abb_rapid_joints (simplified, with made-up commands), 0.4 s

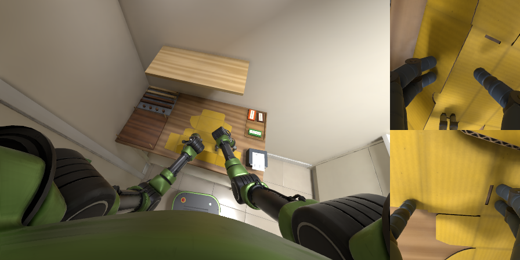R joints -18 12 60 -38 -87 -66, 492 -153 18, 1 1 -100, -2 100 1, 106, tips 0 -62 145, 12 61 146, -12 61 146. L joints -30 -3 85 -33 -50 -128, 469 58 57, 6 0 -100, 99 15 6, 49, tips 0 34 146, 12 -32 146, -12 -32 146. Torso joints 843. Base. Head 8 61. Camera 91 10 982, 48 7 -87, 14 -99 0
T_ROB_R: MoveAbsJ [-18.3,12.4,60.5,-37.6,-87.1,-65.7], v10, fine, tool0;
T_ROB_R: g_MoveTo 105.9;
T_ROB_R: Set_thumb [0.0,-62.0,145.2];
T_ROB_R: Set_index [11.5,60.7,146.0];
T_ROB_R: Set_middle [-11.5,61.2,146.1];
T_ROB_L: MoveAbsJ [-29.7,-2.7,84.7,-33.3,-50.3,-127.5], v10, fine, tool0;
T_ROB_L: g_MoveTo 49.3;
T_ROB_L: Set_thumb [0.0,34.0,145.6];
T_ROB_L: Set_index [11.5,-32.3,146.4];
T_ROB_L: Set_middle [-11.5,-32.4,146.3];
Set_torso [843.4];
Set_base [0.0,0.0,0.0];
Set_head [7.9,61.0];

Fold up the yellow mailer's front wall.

T_ROB_R: MoveAbsJ [-18.3,12.6,58.5,-37.7,-85.5,-65.1], v20, fine, tool0;
T_ROB_R: g_MoveTo 103.8;
T_ROB_R: Set_thumb [0.0,-60.9,145.9];
T_ROB_R: Set_index [11.5,59.8,146.9];
T_ROB_R: Set_middle [-11.5,60.2,146.4];
T_ROB_L: MoveAbsJ [-32.5,-9.0,94.2,-34.4,-54.4,-126.2], v100, fine, tool0;
T_ROB_L: g_MoveTo 43.4;
T_ROB_L: Set_thumb [0.0,34.3,145.7];
T_ROB_L: Set_index [11.5,-32.4,146.4];
T_ROB_L: Set_middle [-11.5,-20.7,144.8];
Set_torso [842.4];
Set_base [0.1,0.0,0.0];
